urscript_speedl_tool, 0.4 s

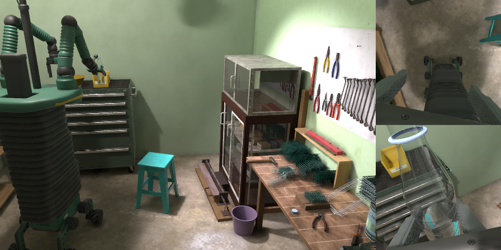R -696 449 2453, 11 53 84, 99 0 -13, 55. L -1010 446 2352, 1 100 -1, 94 -1 -34, 110. Base. Camera 1021, 0 34 94, 100 0 0

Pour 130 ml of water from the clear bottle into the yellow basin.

speedl(in_tool([0.000, -0.001, 0.000, 0.00, 0.00, 0.00]), a=5) # right
rq_move(132) # right
speedl(in_tool([0.000, 0.000, 0.000, 0.00, 0.00, 0.00]), a=5) # left
rq_move(0) # left
set_base([0.273, 0.169, 0.020])
